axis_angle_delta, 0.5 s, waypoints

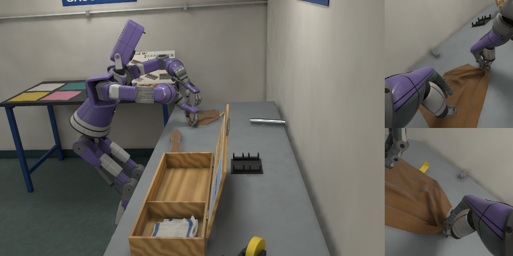R 537 -80 879, 0 0 -100, 100 0 0, 0, tips 16 41 125, 23 52 126, 5 49 126, -13 47 122. L 524 100 942, -5 -10 -99, -92 40 1, 24, tips 15 -27 125, 21 -66 126, 4 -66 125, -13 -67 121. Base. Camera 795 -2041 1628, -12 92 -37, 99 11 -6

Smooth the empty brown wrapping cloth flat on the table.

right position: 0.0 0.0 0.0; thumb: 0.4 3.3 -1.7; index: -0.4 -2.0 -1.0; middle: 0.0 -1.2 -0.7
left position: 5.5 -5.6 -0.3; rotation: -0.27 -0.16 -0.95 12.9; gripper: 2.4; thumb: 0.0 0.0 0.0; index: 0.0 0.0 0.0; middle: 0.0 0.0 0.0; ring: 0.0 0.0 0.1
base: 0.0 0.0 0.0
